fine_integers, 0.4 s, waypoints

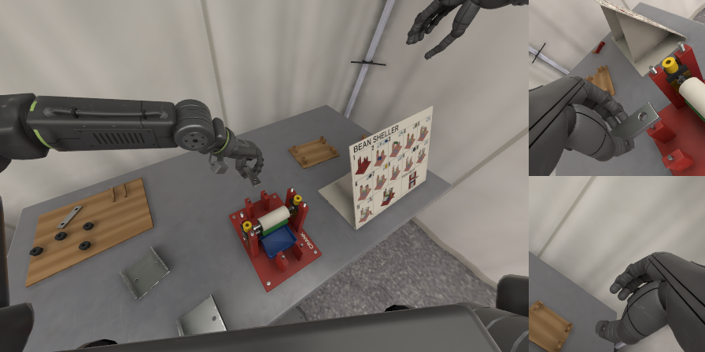R 531 -361 1226, 28 10 -96, 90 33 29, 35, tips 12 15 104, 18 63 105, 3 63 105, -11 64 102, -23 65 92. L 452 0 968, 0 -1 -100, -45 89 0, 17, tips 12 -24 105, 20 -53 106, 5 -54 105, -8 -35 48, -18 -34 44. Base. Camera 130 -8 1336, 64 -6 -77, -9 -100 0
53147,-36118,122640,16866,24165,3590,3499,1239,1531,10435,1757,6298,10532,335,6282,10511,-1056,6361,10249,-2318,6521,9194,45243,9,96759,7330,-30503,87,1651,1224,-2448,10478,1996,-5332,10573,519,-5387,10496,-819,-3459,4791,-1801,-3392,4371,0,0,0

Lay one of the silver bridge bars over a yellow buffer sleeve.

53132,-36094,122654,16860,24167,3592,3441,1198,1544,10445,1773,6252,10528,332,6289,10510,-1052,6429,10246,-2312,6537,9193,40625,-11452,96606,7595,-30458,182,234,1525,-4797,9649,1804,-4061,10154,502,-4322,10099,-829,-3427,4840,-1771,-3396,4373,-43,-5,-9
